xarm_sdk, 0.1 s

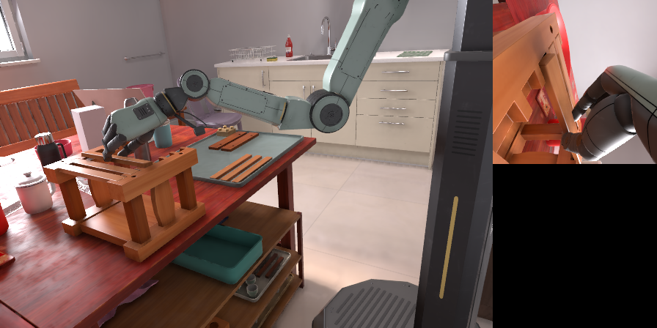R 542 551 209, 67 28 -69, -18 96 21, 10, tips 18 35 148, 21 77 150, 8 53 80, -13 50 71. Base. Camera -258 901 469, 66 -66 -36, -73 -68 -9
arm.set_servo_cartesian([542.3, 550.6, 209.4, 162.6, 44.1, 178.2])
arm.set_gripper_position(75)
arm.move_thumb(18.5, 35.5, 148.3)
arm.move_index(21.0, 76.7, 150.0)
arm.move_middle(8.3, 52.7, 79.7)
arm.move_ring(-13.3, 50.0, 71.1)
base.move(0.0, 0.0, 0.0)

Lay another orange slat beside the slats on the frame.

arm.set_servo_cartesian([542.6, 551.7, 207.9, 167.0, 44.8, 181.3])
arm.set_gripper_position(0)
arm.move_thumb(18.8, 39.6, 147.4)
arm.move_index(21.5, 71.8, 148.9)
arm.move_middle(8.2, 52.8, 79.4)
arm.move_ring(-13.4, 50.3, 70.8)
base.move(0.2, 0.0, 0.0)
